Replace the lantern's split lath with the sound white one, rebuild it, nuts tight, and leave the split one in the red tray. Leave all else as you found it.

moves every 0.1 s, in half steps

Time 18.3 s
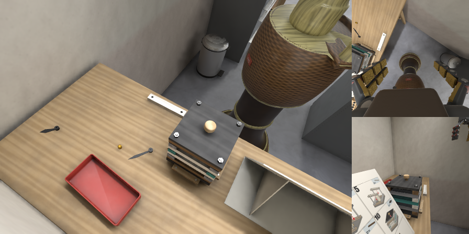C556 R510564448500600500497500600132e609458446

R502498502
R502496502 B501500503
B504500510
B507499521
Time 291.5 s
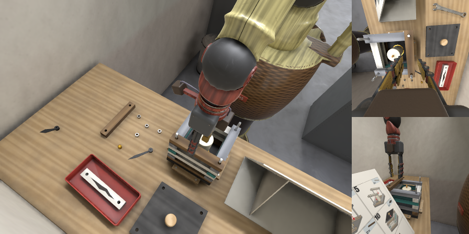C556 R521619318500600500445500416044e565475376

R424460555500536500500
R400476570500552500500
R394490579502564500500
R390502582502568500500
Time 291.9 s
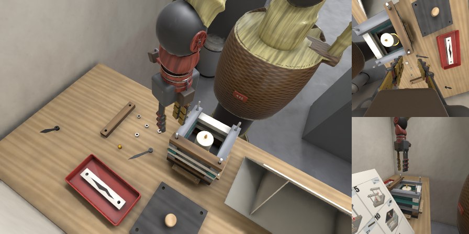C556 R500615331501600500417500444044e558474383

R390508580502568502500
R392516579500568502500
R392524579500568502500
R396538579502568502500
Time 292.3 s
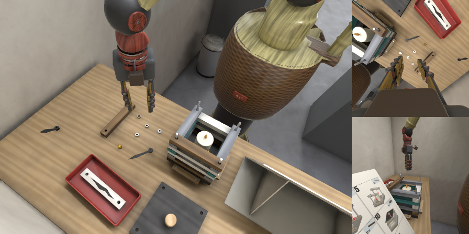C556 R477619347501600499401501489044e545478388

R399552574503568504500
R410572566503570504500
R423586558501568504500
R445600544500558502500
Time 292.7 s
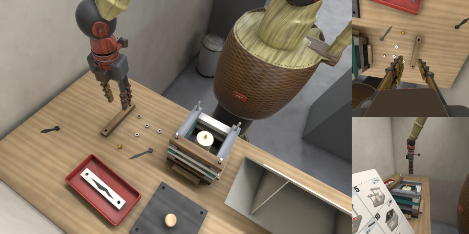C556 R459634360501600500407501536044e529490391

R464604528500546502500
R484594515501528504500
R497572505501512504500
R502546500
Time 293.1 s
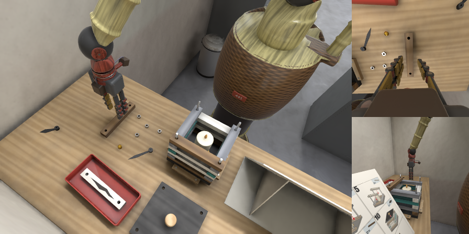C556 R454652363501600500415501552044e519504390

R504528499
R504514499
hold
hold
hold
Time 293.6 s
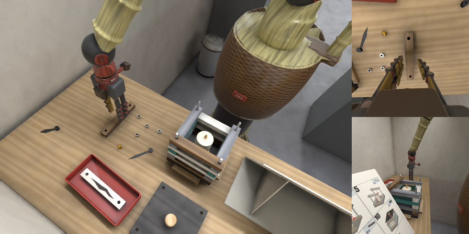C556 R455656363500600500414500552044e518506389

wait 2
R506496499
hold
R506496499
hold
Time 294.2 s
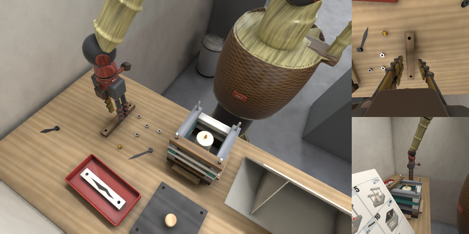C556 R455656362500600500414500552044e518506389

hold
R502496500
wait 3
R502508500
R502520500
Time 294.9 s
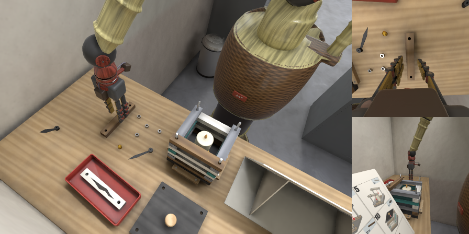C556 R455657362500600500414500552044e518507389

R504528499
R504526499500502500460
R504522499500502500460
R502514500500500502460
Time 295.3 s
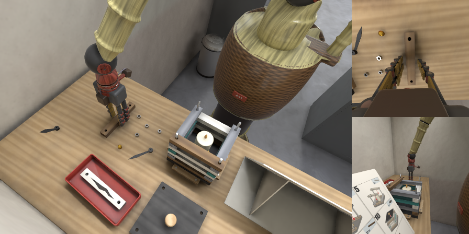C556 R455663362501600500415500552044e516511388

R502506502
R502500502
R502496502500500500460
R502496500500500500465
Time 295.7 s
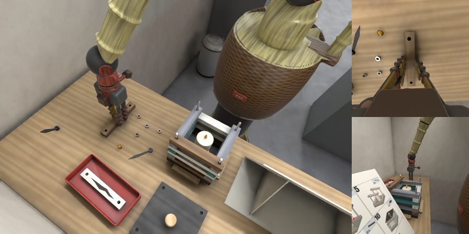C556 R455664362500600500415500552028e516512387

hold
hold
hold
R504478501
R504456501500502500500
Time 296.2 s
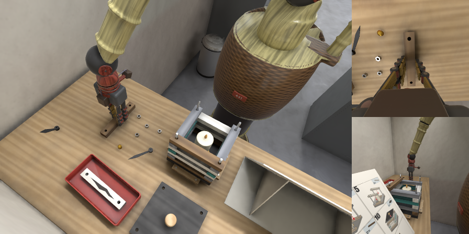C556 R455663362500600500415500552027e516511387

R504428499500508500500
R512410498500518500500
R522392496500532500500
R537382494500546498500
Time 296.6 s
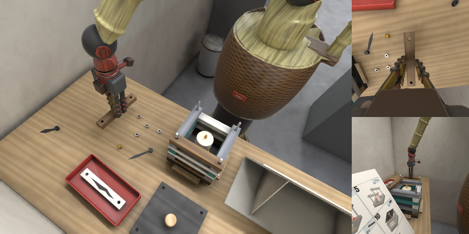C556 R457646362499600500422499562027e523499390

R555380489500556498500
R573386486502560498500
R590400483502560498500
R604414480502560498500
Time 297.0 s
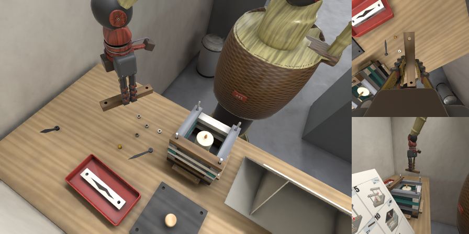C556 R471623359499600500453500588027e540481393

R616432478500560498500
R624444477500560498500
R630460476500560498500
R631470474500560498500
